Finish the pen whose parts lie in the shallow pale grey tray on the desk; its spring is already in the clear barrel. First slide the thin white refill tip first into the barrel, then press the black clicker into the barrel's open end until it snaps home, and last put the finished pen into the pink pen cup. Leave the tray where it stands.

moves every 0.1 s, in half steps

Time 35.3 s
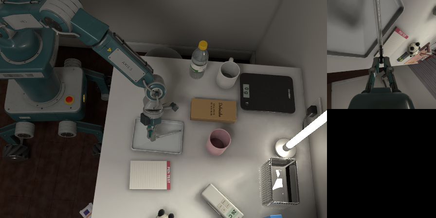C567 R497786348495581442564458436009

R522472498475476516500
R524472500477476516500
R524472502477476514500
R524474504477476514500
R525476508477476516500
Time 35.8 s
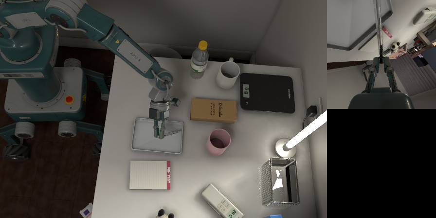C567 R504780348500566425582457462009

R525476508475476516500
R527476510475474514500
R525478512477474514500
R525480516477476516500
R526482518475476516500
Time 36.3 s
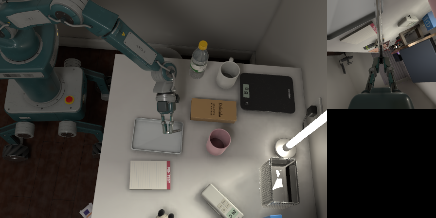C567 R512774351511549413594466492009

R526484518477476514500
R524486520477476514500
R524486522477476516500
R522488524477476516500
R522490524477474514500
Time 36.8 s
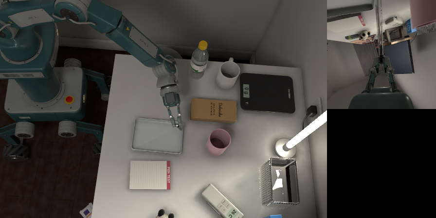C567 R519771356525532409596482520009

R520492526475474514500
R520494526477476514500
R516496523481480514500
R510498517487486509500
R505500510492492505500
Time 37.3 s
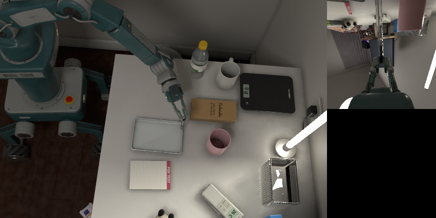C567 R524771362539520410592498540009

R500502502
R498504500
R498506500
R498506500
R498510500
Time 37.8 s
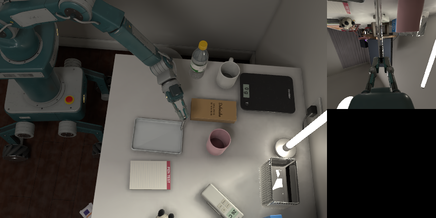C567 R524772363541518411591500542009

hold
R498510500
R496510498
hold
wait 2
R496506500
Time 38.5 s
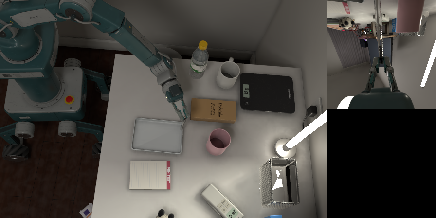C567 R525772363542517411591500542009

R496498500
R496484498
R496470498
R498460500
R498462500
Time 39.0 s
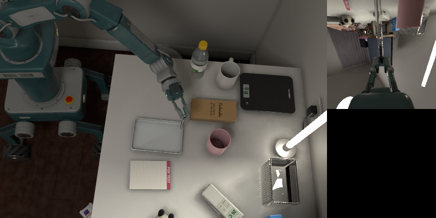C567 R524767363541519411591500542009

R498470500
R498480500
hold
hold
hold
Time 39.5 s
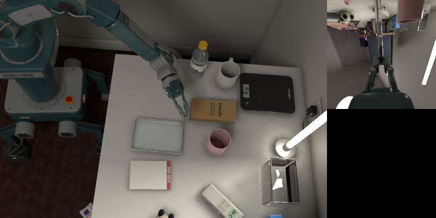C567 R524763363541519411591500542009

R500488498
R502478496500498498500
R503460494502496498500
R505448494502496498500
R511432491502494496500
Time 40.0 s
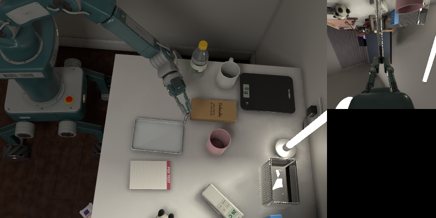C567 R526756362543519412590499544009

R517426486504494496500
R528434479503492494500
R540454472503490494500
R555476465503490494500
R567490460503490492500
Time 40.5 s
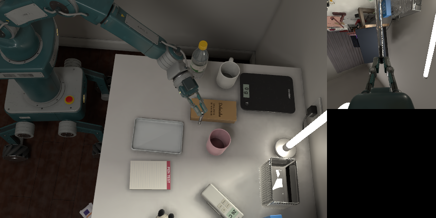C567 R538742354552519417586492551009

R571500458503490492500
R569504460503488494500
R555518467503490492500
R536532475505494490500
R515550487505496490500
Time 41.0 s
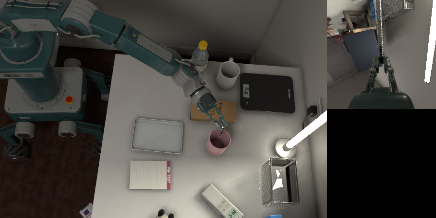C567 R553748345559518421581483557009

R499562494505498490500
R494568497507500489500
R492564497507500489500
R494560499507500491500
R496556500505500494500
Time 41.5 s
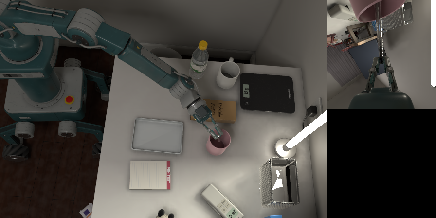C567 R552765344561518423579473556009

R498540502
R500526504502500498500
R502516504
R500512502500500500500
R500502502
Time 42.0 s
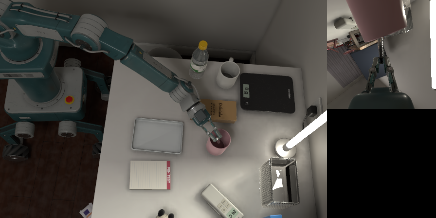C567 R552773344561518423578471555009

hold
hold
hold
R496496500500500500536
hold
R498496500
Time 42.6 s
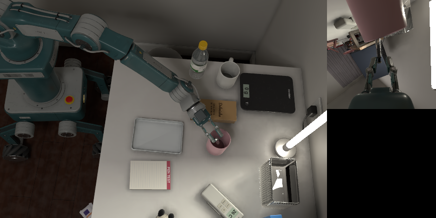C567 R552773344561518423578471555028

hold
hold
hold
R496494504
R491490509
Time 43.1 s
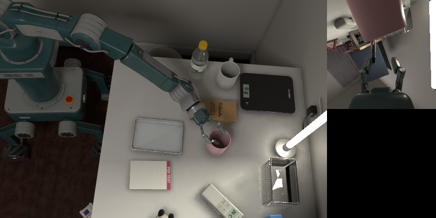C567 R552773345561518423578471555045

R485480517500500500525
R478472526
R473460532
R471448535504500504500
R471438537511500507500
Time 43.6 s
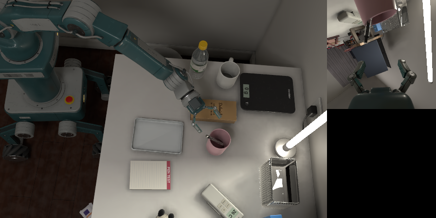C567 R546763353561521423579471555070

R471430535513500509500
R475432530513500511500
R478440526513500511500
R484454521509500507500
R489468513506500503500
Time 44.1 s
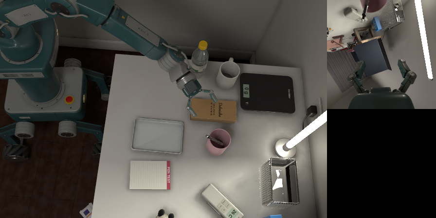C567 R541749360559533426581472552070

R493484507
R496490500
R498494500
hold
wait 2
R498496500500500502500
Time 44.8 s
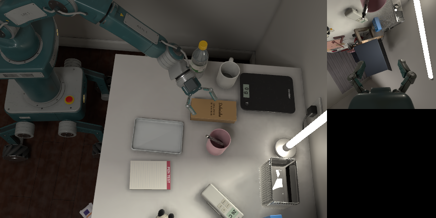C567 R540747360559534427581472552070

hold
hold
hold
hold
hold
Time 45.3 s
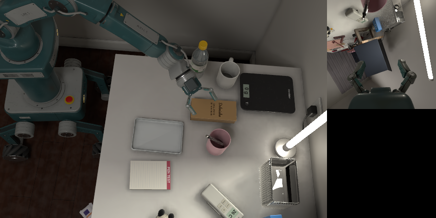C567 R540747360558535427581472551070

hold
hold
hold
hold
hold
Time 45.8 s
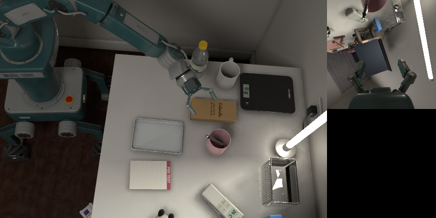C567 R540747360558535427581472552070

done
